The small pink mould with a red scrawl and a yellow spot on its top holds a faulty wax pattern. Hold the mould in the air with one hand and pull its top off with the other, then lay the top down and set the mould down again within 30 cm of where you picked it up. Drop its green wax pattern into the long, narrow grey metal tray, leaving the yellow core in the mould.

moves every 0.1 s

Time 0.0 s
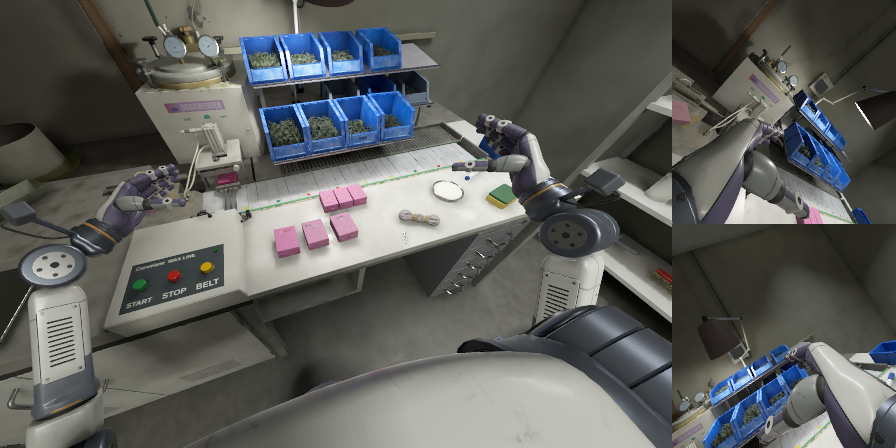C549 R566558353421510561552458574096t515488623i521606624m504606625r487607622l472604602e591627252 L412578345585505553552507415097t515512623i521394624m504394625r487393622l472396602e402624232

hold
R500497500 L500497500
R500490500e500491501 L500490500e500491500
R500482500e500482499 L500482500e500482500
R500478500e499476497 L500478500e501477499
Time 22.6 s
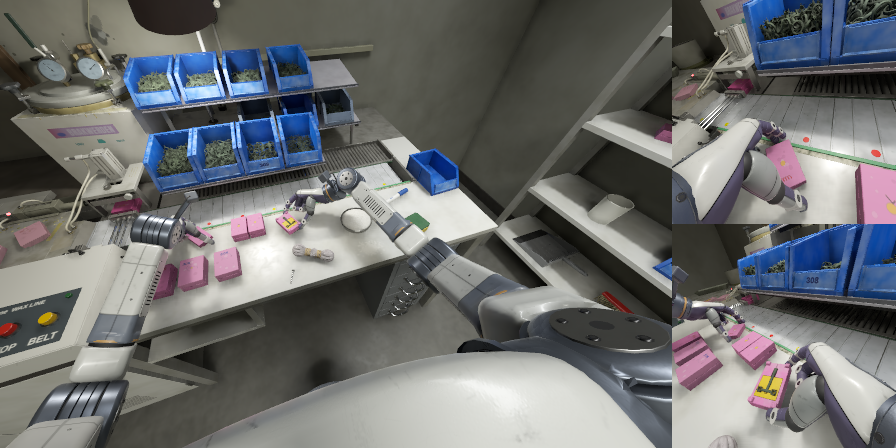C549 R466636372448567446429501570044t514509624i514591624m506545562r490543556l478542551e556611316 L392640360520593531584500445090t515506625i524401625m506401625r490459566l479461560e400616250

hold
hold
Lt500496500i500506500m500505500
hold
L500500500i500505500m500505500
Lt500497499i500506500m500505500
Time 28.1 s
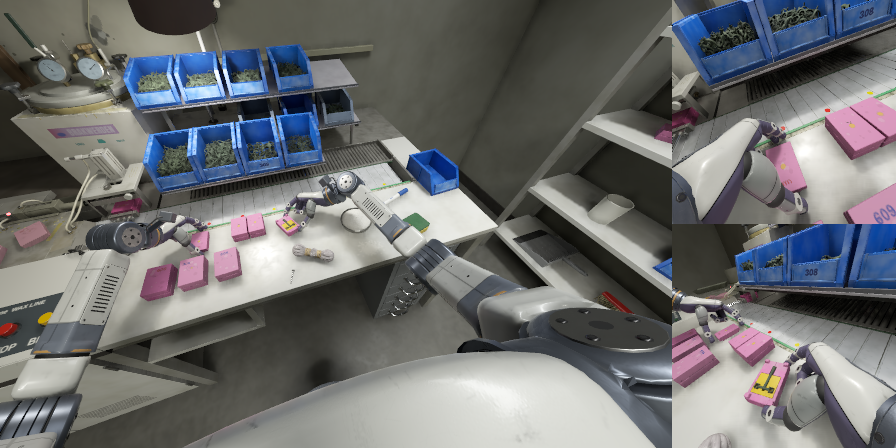C549 R466639373448567446429501570044t521510624i517591625m506545562r490543556l478542551e555611315 L394640355535593512532500405092t515507624i524401625m506401625r490459561l479460556e389610244

R500506500 Lt500497500r500500502
R500505500 L500499500
R500503500 L500495499t500499500r500500502l500500502
R500502500 L500488499r500500502
L500476498r500500502
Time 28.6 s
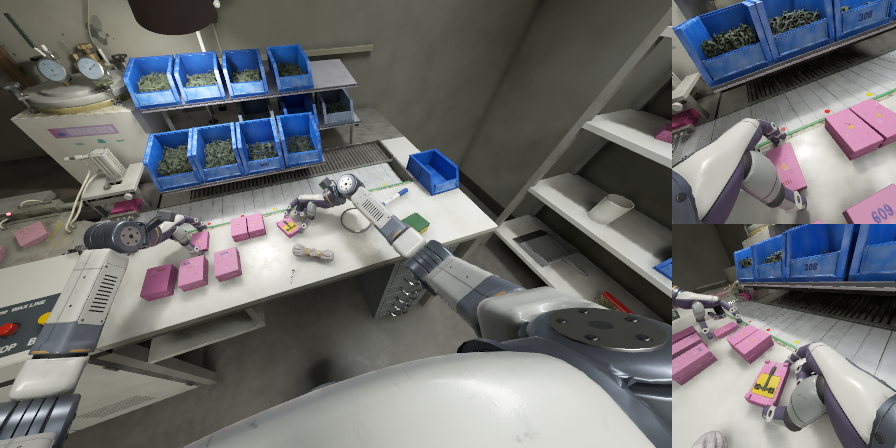C549 R466642373448567446429501570044t520510624i517591625m506545562r490543556l478542551e555612315 L394638354535593512532500405087t515504624i524402626m506403625r490459564l478461559e388610244

L501467498
R500500499500499499500t501545487 L501468499r500501501
L501475499
R500500500 L500487499
hold
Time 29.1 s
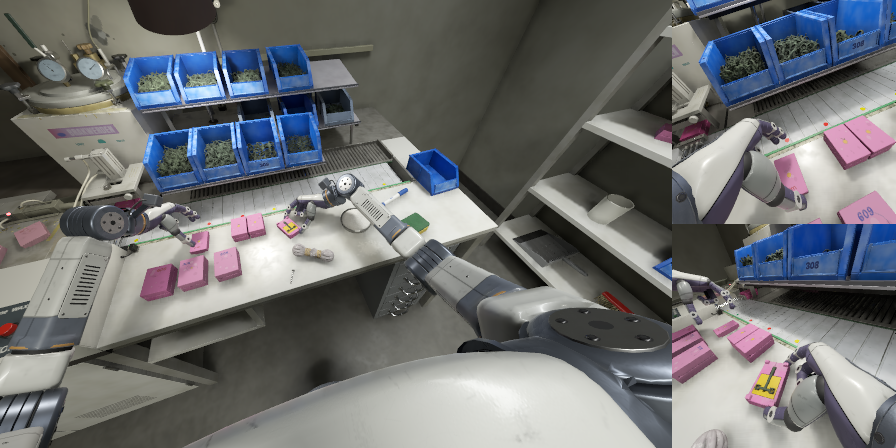C549 R466642372450567446428502570044t518510624i517591625m506545562r490543556l478542551e554611315 L395626354535593512532500405087t515504624i524402626m506403625r490460566l478461559e386606246

L499499500
hold
hold
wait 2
Lt500501500i499499500m500508499
Lt500504500i496496500m499531490
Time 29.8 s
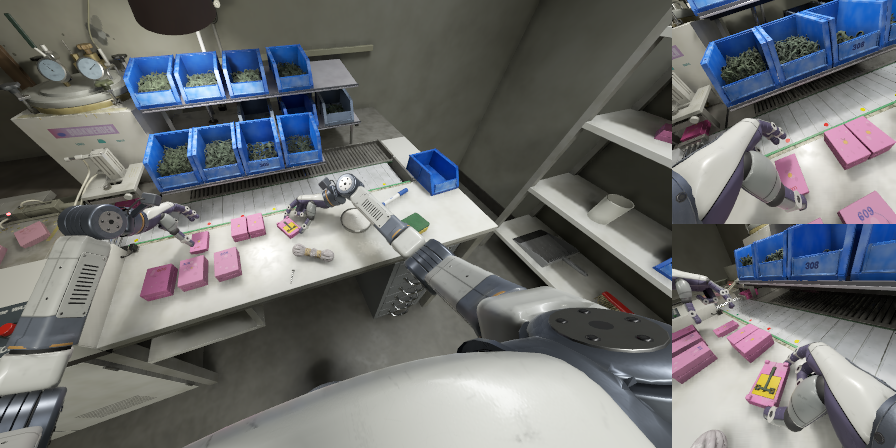C549 R466642372450567446428502570044t518510624i517592625m506545562r490543556l478542551e554611315 L395626354535593512532500405086t515504624i523402626m506405625r490460566l478461559e386606246

Lt500506499i493494499m499544472
Lt500506499i493495498m500540459
Lt500504499m501521462
Li498498499m501507479
Lm501501492
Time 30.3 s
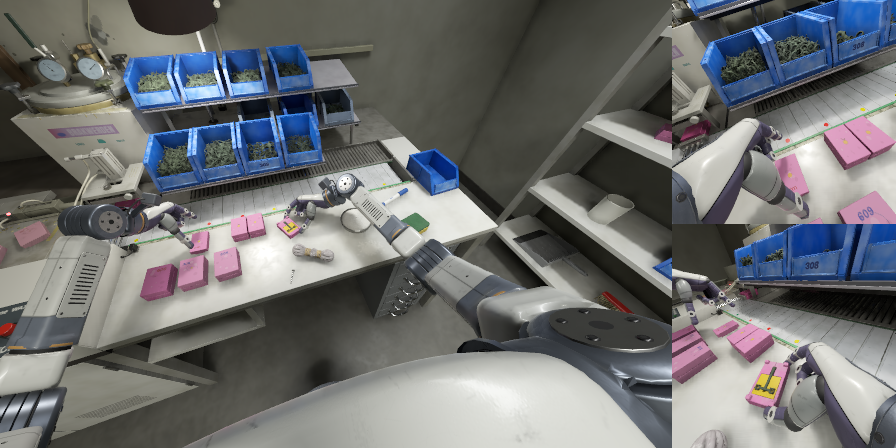C549 R466642372450567446428502570044t518510624i517592625m506545562r490543556l478542551e554611315 L395626354535593512532500405071t515512623i515398625m506456577r490460566l478461559e386606246

Lm500501497
Rt501532494i501459494 L502500500500501500500t500494502i500508501
Rt500510500i499488501 L506500501500503501500t500489501i500512501m500500499
Rt500499500i500502500 L512499503501506502500t500489501i500510500
Rt500498500i501504500 L522498505501511503500t500489498i500505497
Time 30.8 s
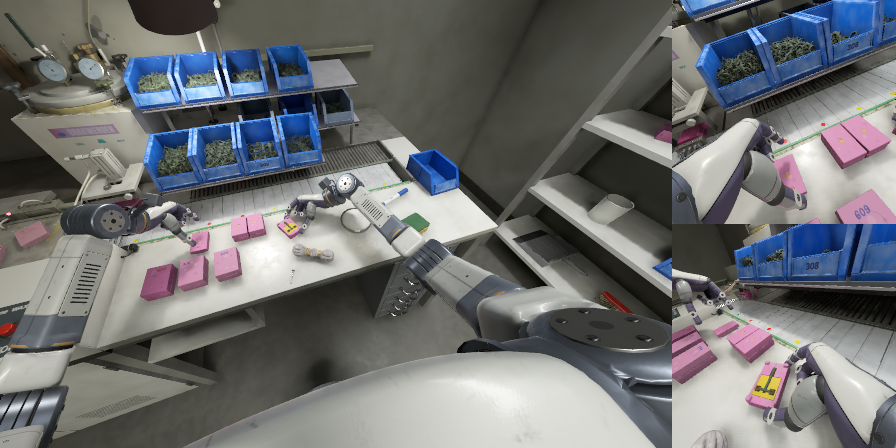C549 R466642373449567446428502570047t518507625i516592625m506545562r490543556l478542551e555611315 L397626354535593511529501404054t515502625i515409626m506456574r490460566l478461559e386606247

Rt500496500i501506500m500500501 L531497507502515505500t500491494i500507489
Rt499481498i500514498m500499505r500499502l500499501 L538497508502517506500t500489487i500511482
Rt499485499i499510499m500499506r500498506l501498505 L539497508502518506500t501489484i501510485
Rt498492500i498501501m500500506r500499504l500498504 L540497508502519506500t501490488i500503492
R500499500i498495502m500500506r500497504l501499506 L540497508502519506500t501495494i501503498
